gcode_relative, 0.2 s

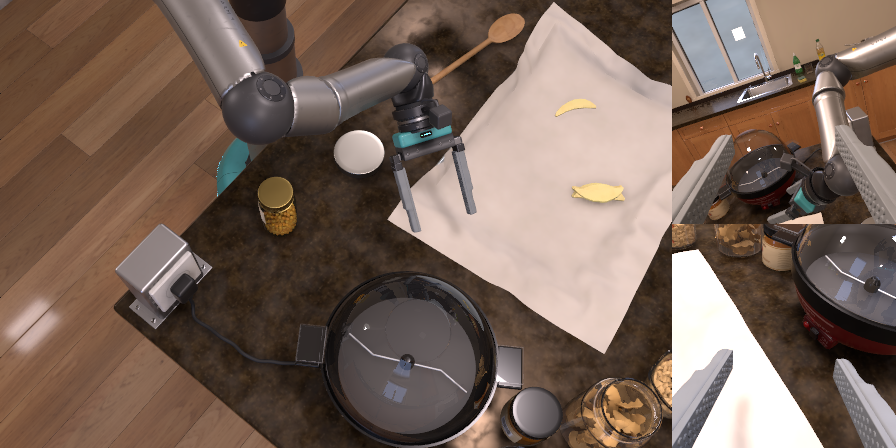R 507 -153 114, 69 -45 -57, -53 -85 2, 80. L 398 108 423, 3 -100 -7, -97 -1 -23, 80. Camera 674 -614 1101, -26 32 -91, 78 62 -1

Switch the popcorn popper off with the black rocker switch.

M2
